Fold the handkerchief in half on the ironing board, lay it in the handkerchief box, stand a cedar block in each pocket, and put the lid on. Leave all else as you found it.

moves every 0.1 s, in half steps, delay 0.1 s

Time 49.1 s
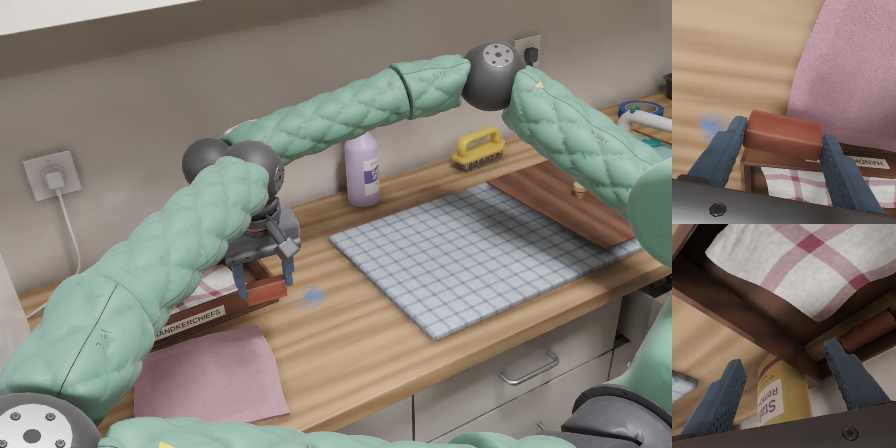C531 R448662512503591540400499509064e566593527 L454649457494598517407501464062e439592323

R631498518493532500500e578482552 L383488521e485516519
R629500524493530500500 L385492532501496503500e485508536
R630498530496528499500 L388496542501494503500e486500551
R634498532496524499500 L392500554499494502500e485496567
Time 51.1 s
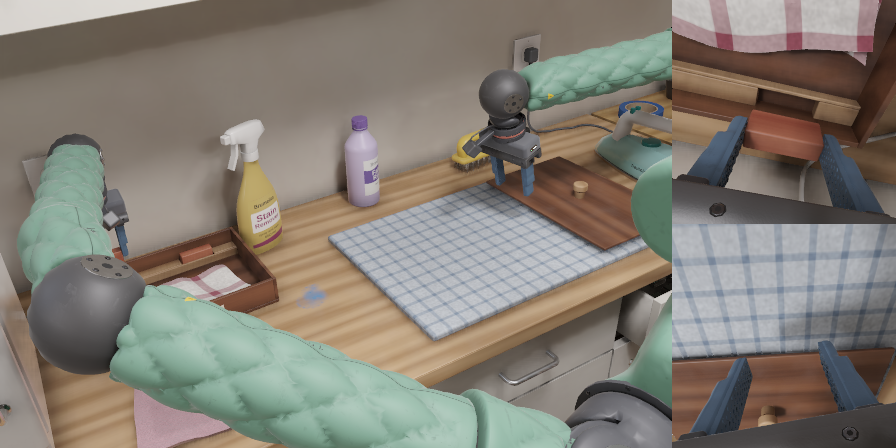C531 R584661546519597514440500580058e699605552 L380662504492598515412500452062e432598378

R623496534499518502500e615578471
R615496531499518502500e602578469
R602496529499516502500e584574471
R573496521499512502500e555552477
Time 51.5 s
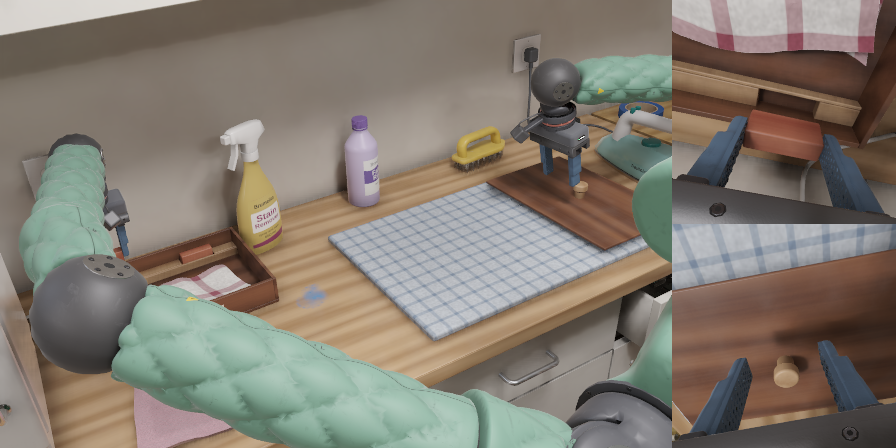C531 R608661554518598511451500587058e724623545 L380662504492598515412500452062e432598378

R545496512500508500500
R521496505
hold
hold
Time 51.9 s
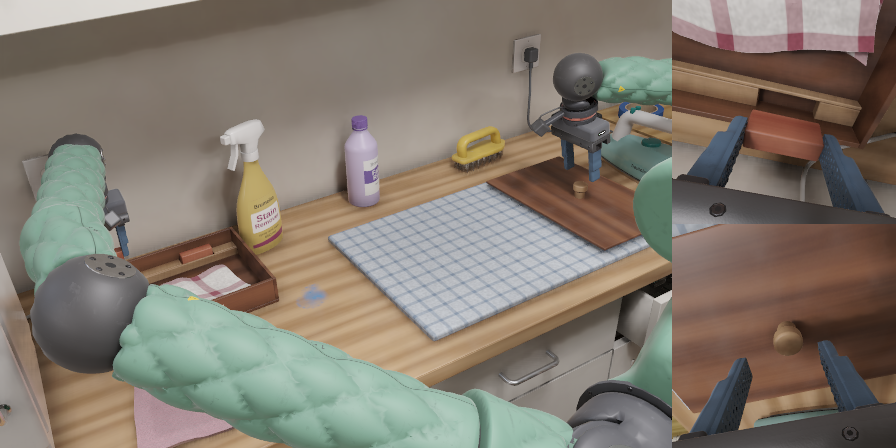C531 R614661556518598510454500589058e729628542 L380663504492598515412500452062e432599378

hold
hold
hold
L499498494
R499494497
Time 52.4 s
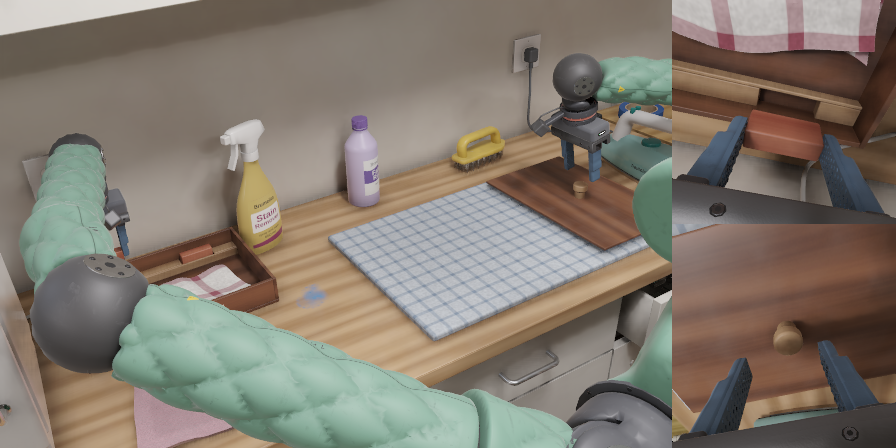C531 R615661556518598510454500589058e729628542 L380662505492598515412500452062e432599378

hold
hold
L499498497
hold
R501502498 L500504497
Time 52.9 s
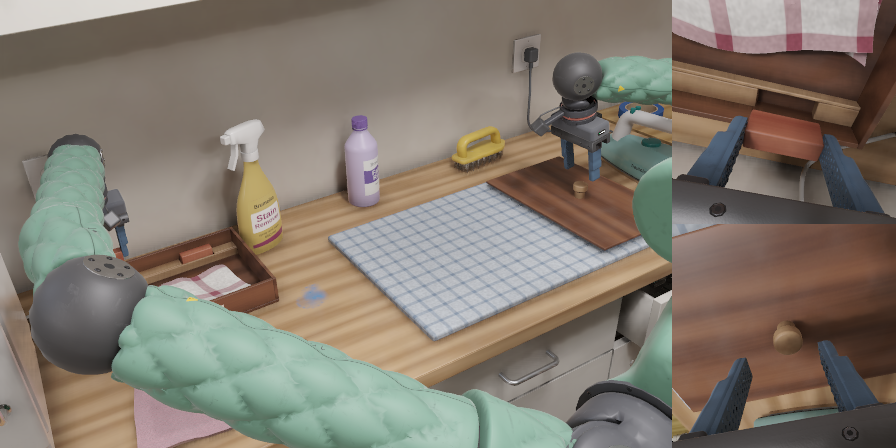C531 R614661556518598510454500589058e729627542 L380663504492598515412500452062e432599378

R503512500 L499516494500498500500
R503524502 L499528494
R503532502 L500538497
R505534503 L500538497
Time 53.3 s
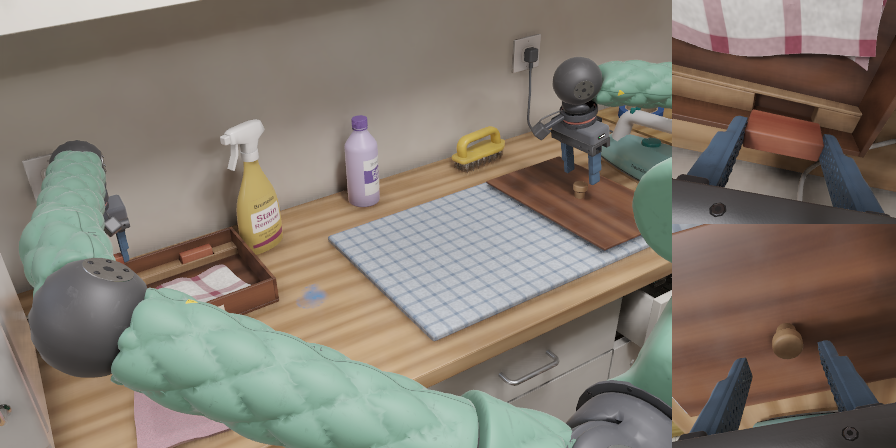C531 R615665556518598510454500589058e730630542 L380667504492599515413500452062e431601378

R506534502 L501532496
R506530502 L501526496
R504524501 L501522496
R503516500 L500514497
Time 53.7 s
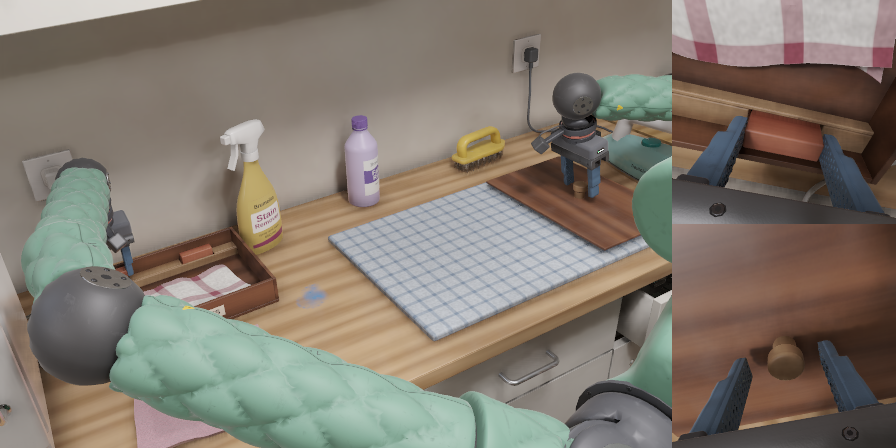C531 R616672557519598510454500589058e731633542 L380674504492599515412500452062e431602378

hold
L500498497
R501496498500500500460
R501496498500500500460
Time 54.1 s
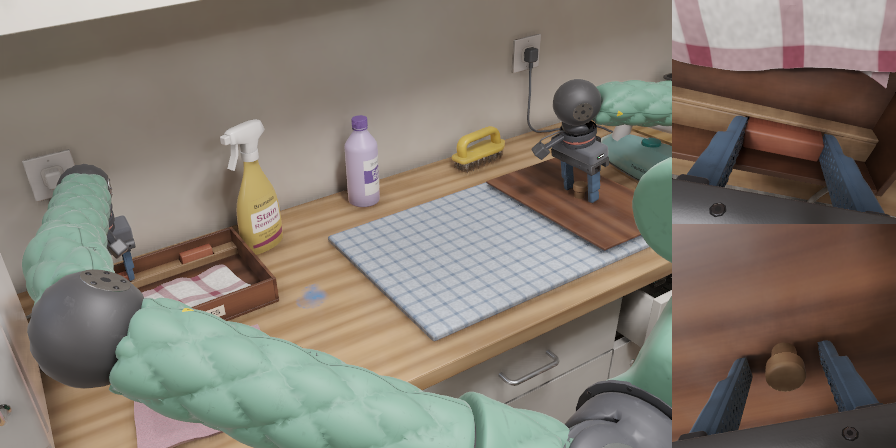C531 R616674557518598510454500589058e731634542 L379676504492599515413500452062e430603378

R500496497500500500460
R500496497500500500460
R500496497500500500471
hold
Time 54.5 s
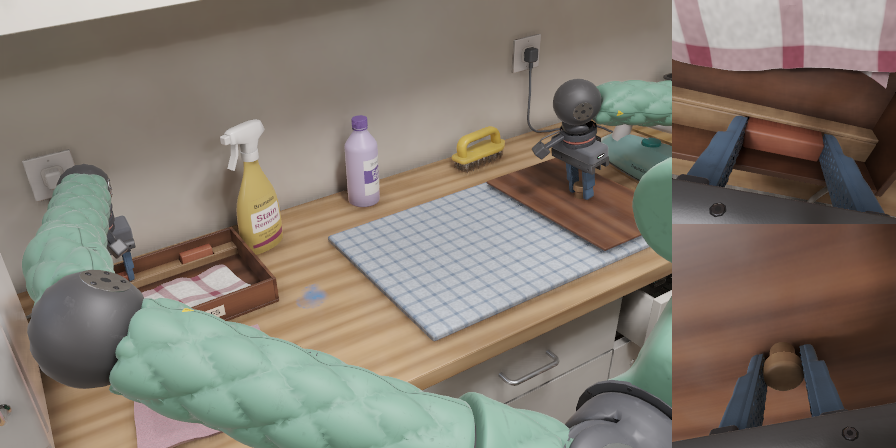C531 R616674558518598510454500589029e731634542 L379676504492599515413500452062e430603378

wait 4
R500478497e492482504 L500498497500500500514
R498458496500498500500e487474505 L500494497
R484432489500494500500e473454511 L501480496
R462420478500490500500 L503460492
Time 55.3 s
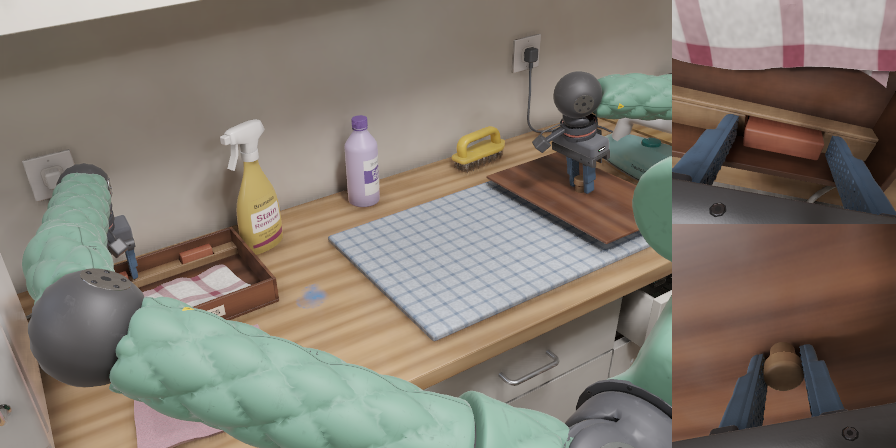C531 R615667557518598510452500588029e730630542 L379675504492599515413500452076e430603378

R429436463500480500500 L505434486502500501500
R402466449500472500500 L509420477502502501500
R386484443502466501500e389414540 L522428447505506503500
R385492442502466501500e383416535 L536450418509508504500e495496402
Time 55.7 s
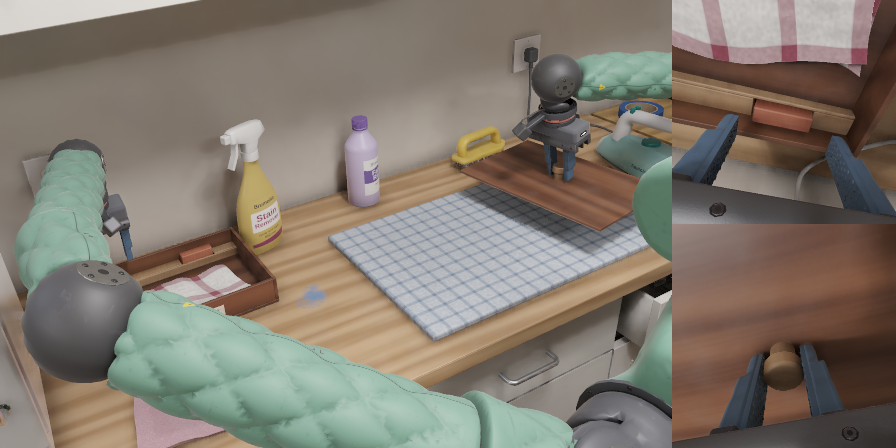C531 R596659548516598513436500577029e713613549 L382660498490598517412499453076e432597369

R384494439500466500500e375424532 L543470396514510505500
R384494439500466500500e370432529 L548484389514512505500
R386494443500466500500e372440523 L549494391511514505500
R383496443499466502500e365448519 L552494390511514505500
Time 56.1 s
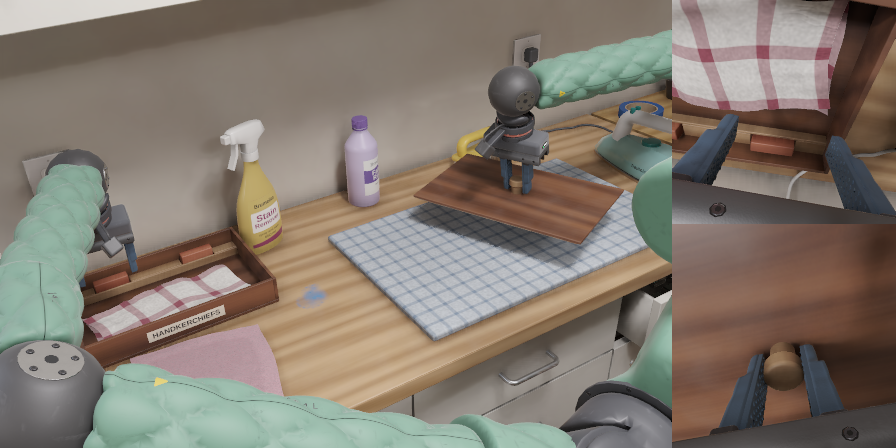C531 R574658537513598517421500561029e694601553 L391656479488596526408500460076e432599346

R383494443499466502500e363456515 L552494390514512505500
R385494442500466500500e364464510 L552492390515512503500
R382494442502464501500e360470505 L555492390515514503500
R386496443500466503500e366478500 L554494391512514504500
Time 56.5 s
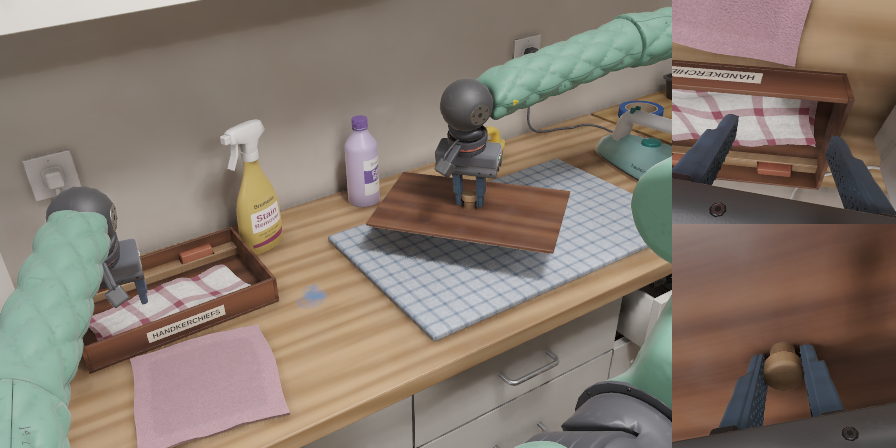C531 R545658523508598520406501535029e659588555 L402655452488591539405500470076e435616308

R385494445499466502500e367484495 L555492390512512504500
R387494446499466502500e369490489 L554492394513512502500
R387496446499466502500e371496486 L550492403510512502500
R386494443500466500500e370498480 L544492416510510502500
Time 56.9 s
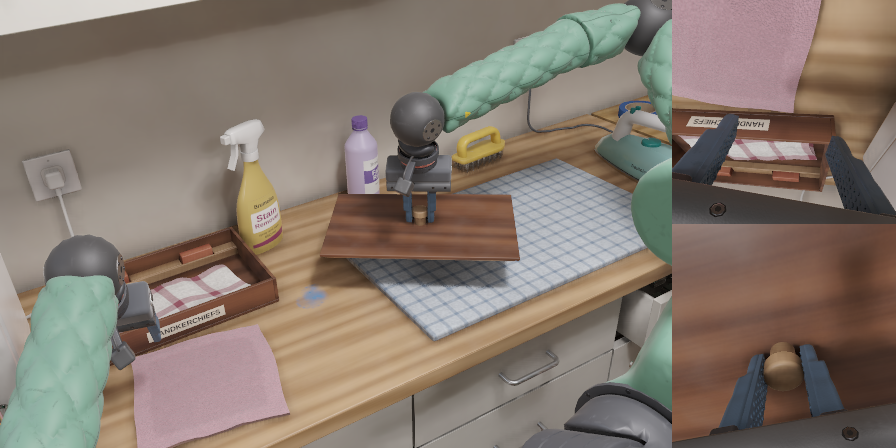C531 R520657510502598520400500510029e632585553 L413654429489587548402500479076e442642284

R386494443502468501500e372502474 L533494438507508500500
R385494445501470503500e374506471 L521496459504506501500
R384494446499472502500e375510467 L511496481
R386494447499474502500e378514462 L506496495
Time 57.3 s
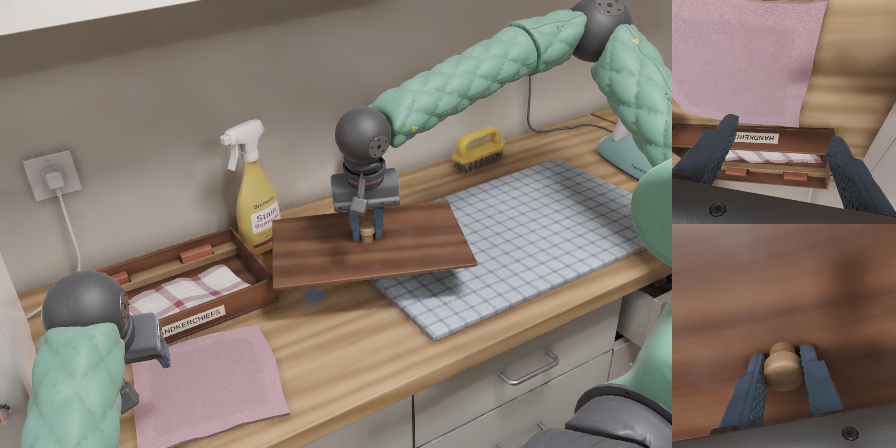C531 R494657498498598520401501487029e606585546 L418654420490585552402500483076e447655277

R388492447501476503500e383516455
R387492446502478501500e382518449
R388492444502482501500e384520443
R387492446500484503500e387522441
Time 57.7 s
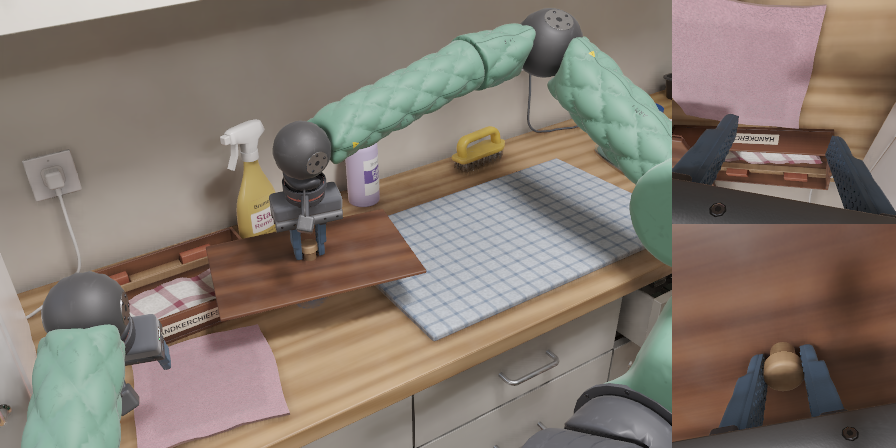C531 R469656486495598520404501471029e583587536 L418654420490585552402500483076e447655277

R386492447500484503500e389526435
R386492447500484503500e391530429
R386492450499484502500e393534423
R385492459499486502500
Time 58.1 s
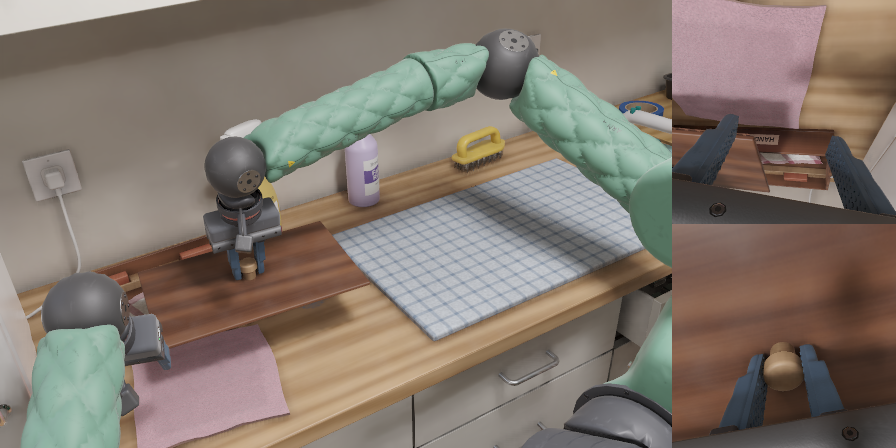C531 R444656474492598519409501459029e561591521 L418654420490585552402500483076e447655277

R387490480500488503500
R388490503502488501500
R401490534502492501500
R412490560501496503500
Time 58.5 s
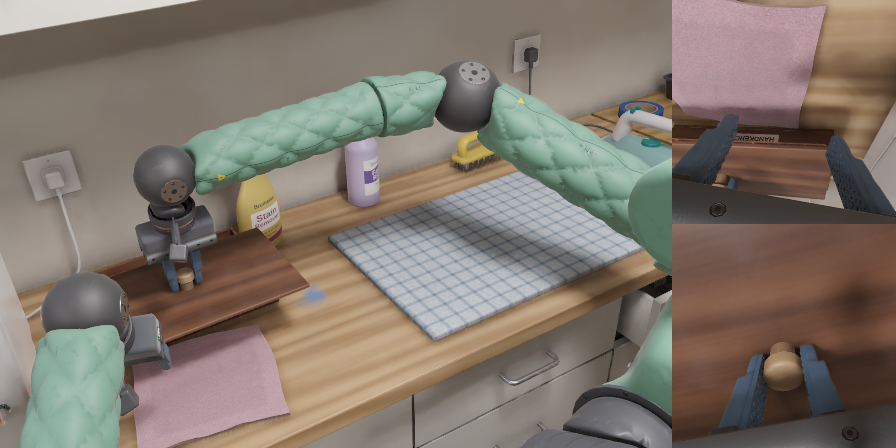C531 R422655472491598518412501452029e548597510 L418654420490585552402500483076e446655277

R432490580
R450494589
R473508581502502501500
R489520568
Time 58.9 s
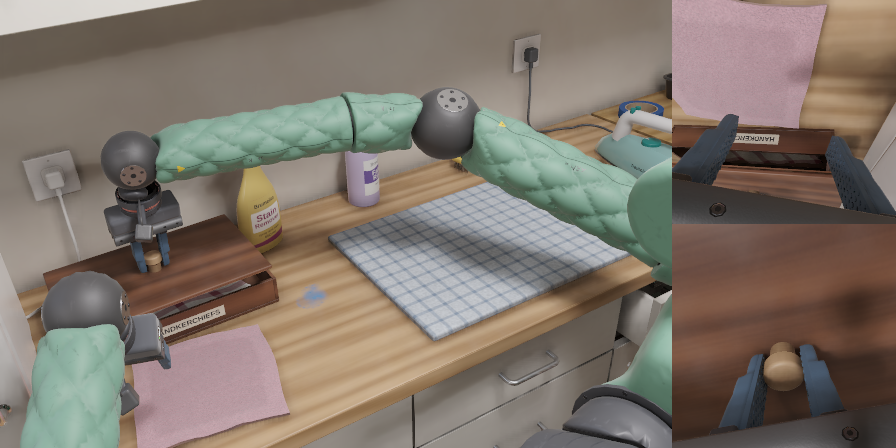C531 R408655487490598517413500451029e539605503 L418654420490585552402500483076e446654277

R504526544502502501500
R511526522
R511512508
hold
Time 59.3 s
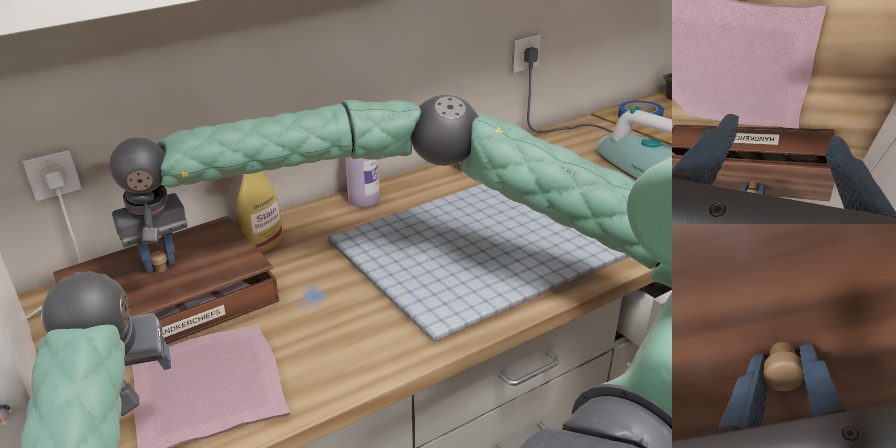C531 R408662495490598518412500452029e540610507 L418654420490585552402500483076e447655277

R504494501
hold
hold
hold
R504494501 L503496502
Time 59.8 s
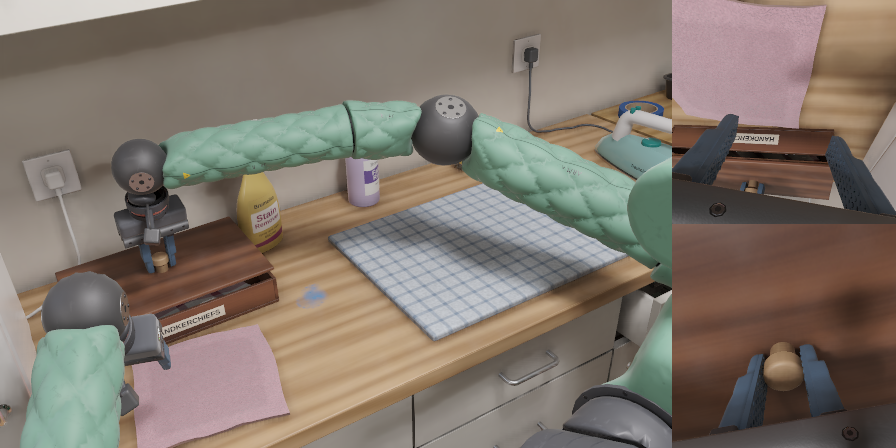C531 R408662495490598518412500452029e540610507 L418654420491585552402500483076e447655277

R507494500 L505494503
hold
R506494502
R504494501
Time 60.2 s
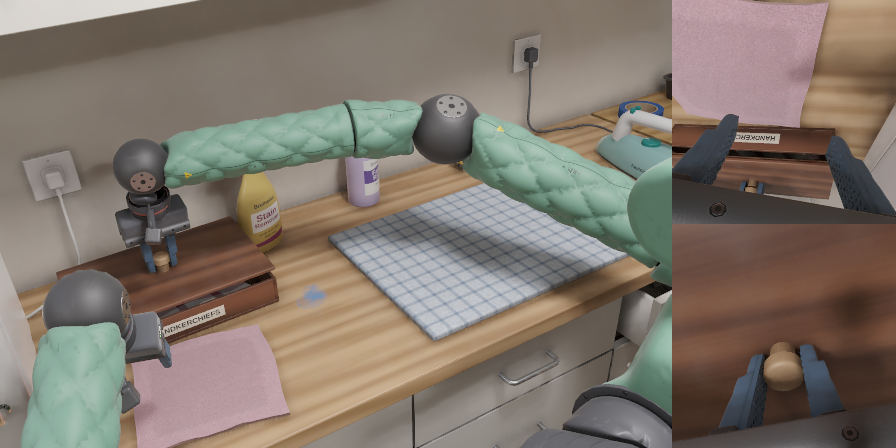C531 R409662495490598518412500452029e540610507 L418654420490585552402500483076e446654278

hold
R503496500
R501504498
R501510498 L504496501
R502512497
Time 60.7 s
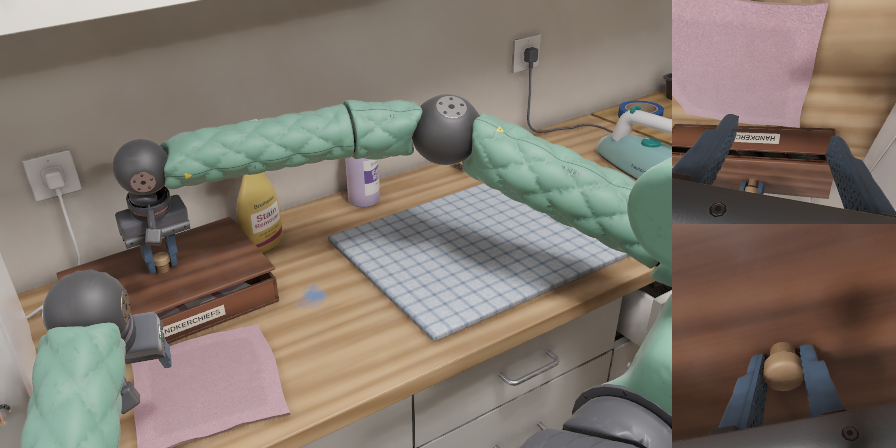C531 R408664495490598518412500452029e540611507 L418654420491585552402500483076e446654278

R504510498
R503508500
R504504501
hold
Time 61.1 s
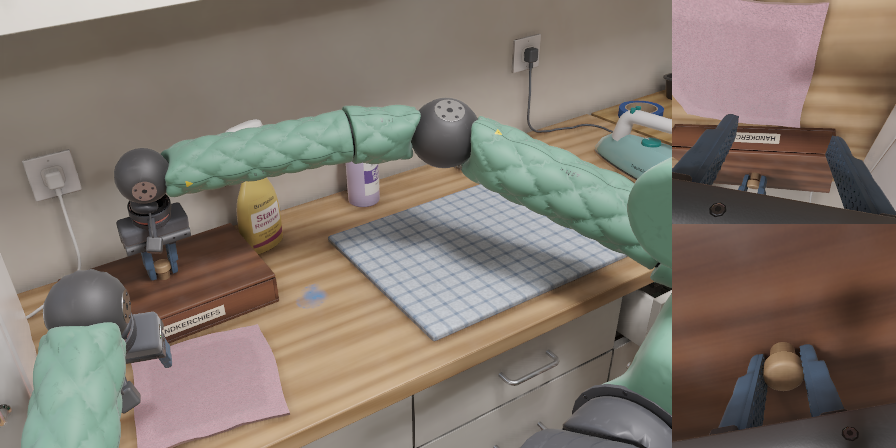C531 R408667495490598518412500452029e540612508 L418654420491585552402500483076e446654278

R504498498
hold
hold
R503500499500500500523
hold
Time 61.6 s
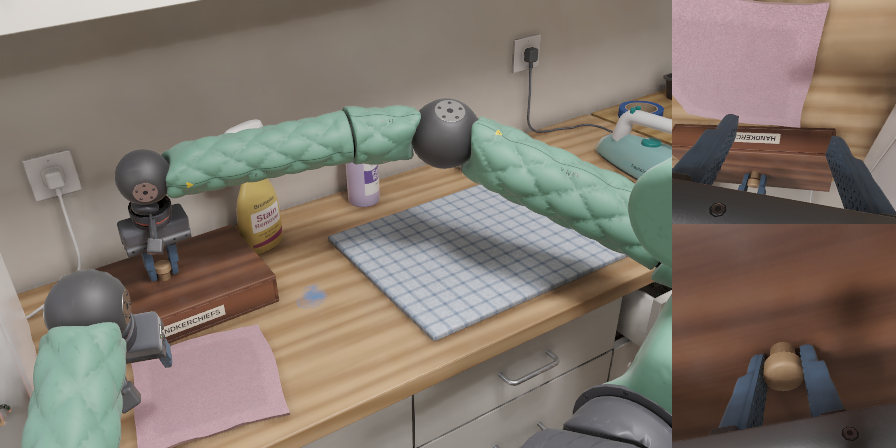C531 R408667495490598518412500452034e539612508 L418654420491585552402500483076e446654278

R503498499
hold
R506490499e485506483
R507480497
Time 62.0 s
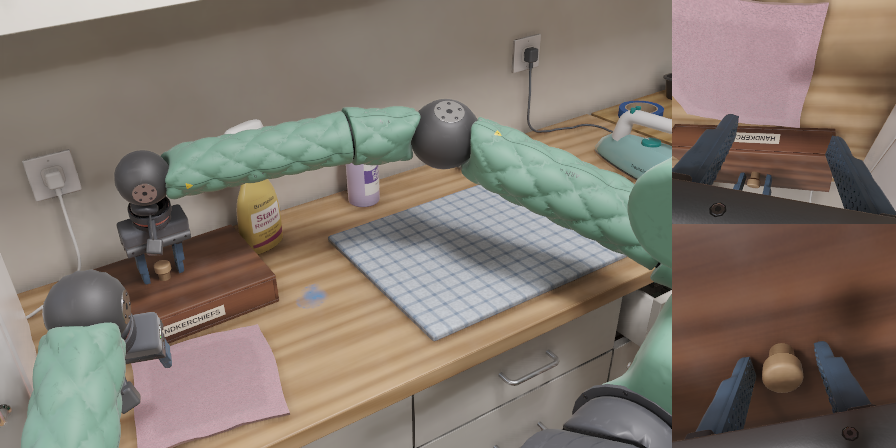C531 R408667495490598518412500452052e539612508 L418654420491585552402500483076e446654278

R509462494500500500503
R515444489
R527430485500500500514
R549428483
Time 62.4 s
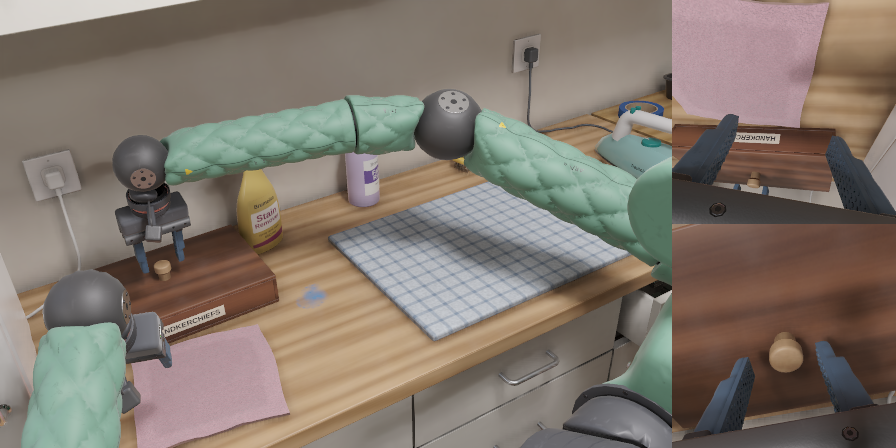C531 R411656493490598518412500452066e542605507 L418654420491585552402500483076e446654278

R563432483500500500511
R565440484
R556450486500500500503
R540464489
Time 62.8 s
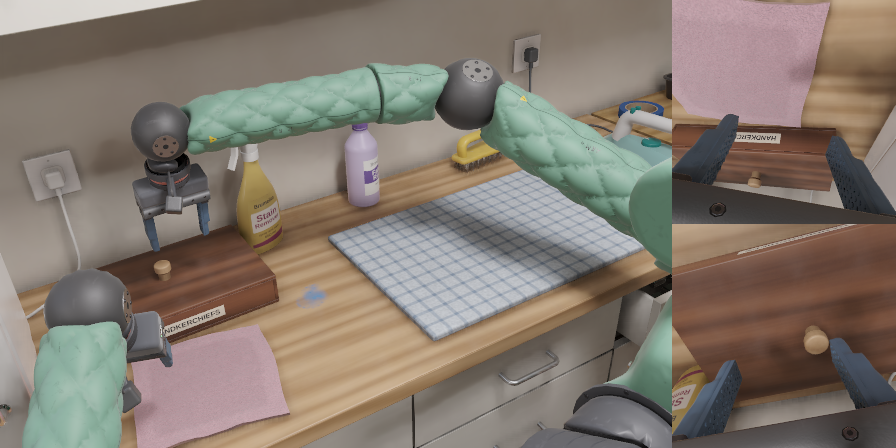C531 R422645490490598519413500451079e550597512 L418653420490585552402500483076e446654278

R526476491
R514490498
R508496499
hold
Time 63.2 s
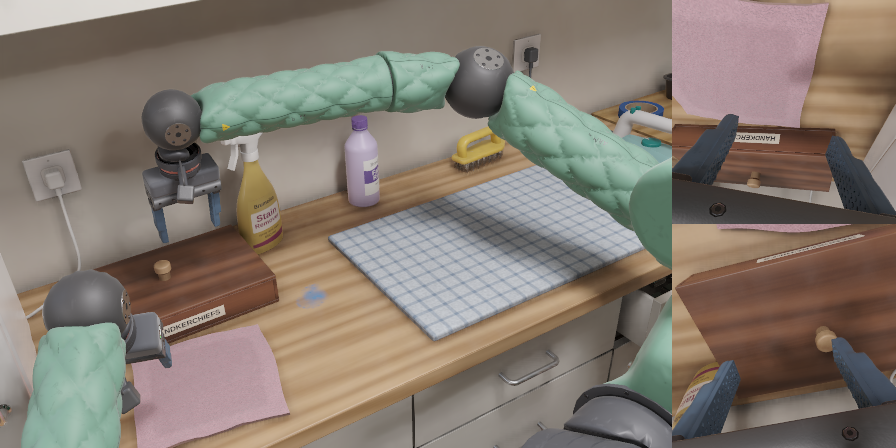C531 R427641488490598518413500451080e554594515 L418654420491585552402500483076e446654278

hold
hold
hold
hold
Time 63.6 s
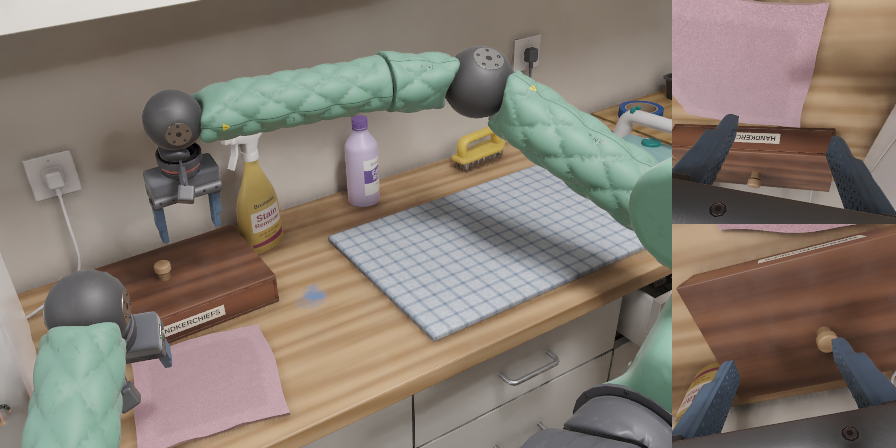C531 R427641488490598518413500452080e554594515 L418654420491585552402500483076e446654278

hold
hold
hold
hold
